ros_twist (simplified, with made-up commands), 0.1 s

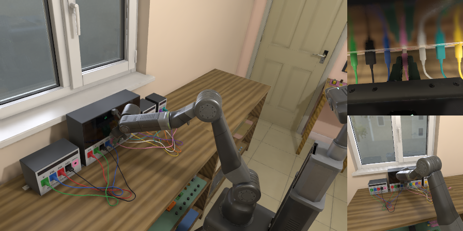R 702 157 71, 42 0 -91, -1 -100 0, 10. Base. Camera -13 862 851, 42 -74 -52, -83 -55 11

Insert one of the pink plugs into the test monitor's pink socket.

twist: {linear: {x: 0.006, y: 0.000, z: 0.001}, angular: {x: 0.00, y: 0.00, z: 0.00}}
gripper: {position: 0.000}
cmd_vel: {linear: {x: 0.000, y: 0.000}, angular: {z: 0.00}}
